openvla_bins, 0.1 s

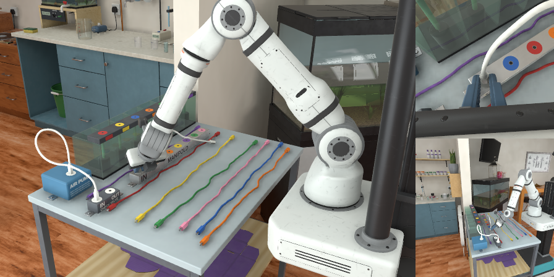R -213 92 1281, -35 43 83, 86 -20 46, 14. Camera 671, 2 -91 -42

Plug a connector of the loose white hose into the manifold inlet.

128 128 128 128 127 128 59
